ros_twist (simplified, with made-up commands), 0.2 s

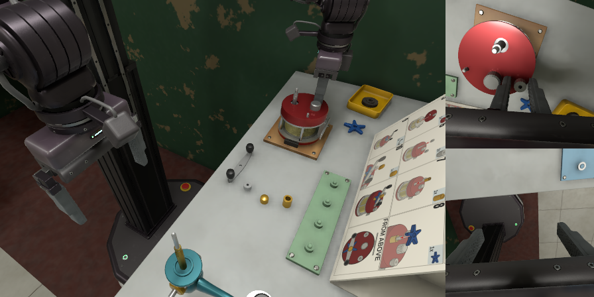R 209 -243 177, 0 0 -100, 0 -100 0, 110. L 383 234 107, 0 0 -100, -20 98 0, 26. Base. Camera 485 -369 489, -39 60 -70, 86 51 -3

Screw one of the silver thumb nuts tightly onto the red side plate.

right_twist: {linear: {x: 0.000, y: 0.000, z: 0.000}, angular: {x: 0.00, y: 0.00, z: 0.00}}
right_gripper: {position: 0.110}
left_twist: {linear: {x: 0.000, y: 0.000, z: 0.000}, angular: {x: 0.00, y: 0.00, z: 0.00}}
left_gripper: {position: 0.031}
cmd_vel: {linear: {x: 0.000, y: 0.000}, angular: {z: 0.00}}
